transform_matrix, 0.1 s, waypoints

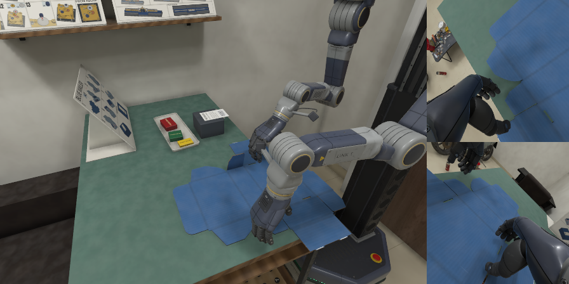R 448 -75 858, 4 2 -100, 98 19 4, 60, tips 15 9 124, 21 84 125, 4 85 125, -12 85 122, -28 87 109. L 575 173 860, -52 0 -85, -85 1 52, 60, tips 15 -9 124, 21 -84 126, 4 -85 126, -12 -85 122, -27 -87 109. Base. Camera 859 483 1387, -29 -77 -57, -93 37 -2
right matrix: -0.195 0.980 0.041 0.448 0.981 0.195 0.018 -0.075 0.010 0.044 -0.999 0.858; gripper: 0.060; thumb: 0.015 0.009 0.124; index: 0.021 0.084 0.125; middle: 0.004 0.085 0.125; ring: -0.012 0.085 0.122; little: -0.028 0.087 0.109
left matrix: -0.011 -0.853 -0.523 0.575 -1.000 0.012 0.002 0.173 0.005 0.522 -0.853 0.860; gripper: 0.060; thumb: 0.015 -0.009 0.124; index: 0.021 -0.084 0.126; middle: 0.004 -0.085 0.126; ring: -0.012 -0.085 0.122; little: -0.027 -0.087 0.109
base: 0.000 0.000 0.000

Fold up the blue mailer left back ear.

right matrix: -0.243 0.951 0.192 0.427 0.970 0.238 0.047 -0.066 -0.001 0.197 -0.980 0.846; gripper: 0.061; index: 0.021 0.085 0.125; middle: 0.004 0.084 0.125
left matrix: -0.004 -0.813 -0.583 0.586 -1.000 0.003 0.003 0.170 -0.001 0.583 -0.813 0.847; gripper: 0.061
